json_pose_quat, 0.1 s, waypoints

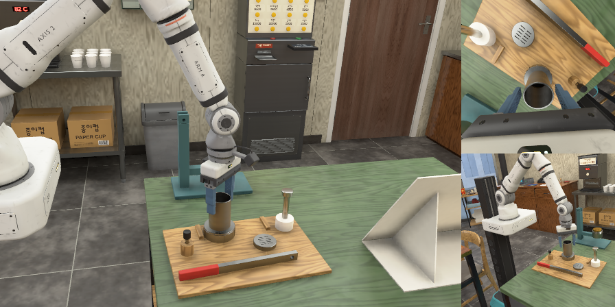R 560 -3 906, 0 -1 -100, -70 -71 1, 70. Base. Camera 355 -923 1465, 22 88 -41, 97 -23 3
{"arm": {"position": [0.560, -0.003, 0.906], "rotation": [0.003, 0.925, -0.381, 0.000], "gripper": 0.070}, "base": [0.000, 0.000, 0.000]}

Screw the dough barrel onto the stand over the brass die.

{"arm": {"position": [0.560, -0.003, 0.896], "rotation": [0.003, 0.923, -0.385, 0.001], "gripper": 0.030}}
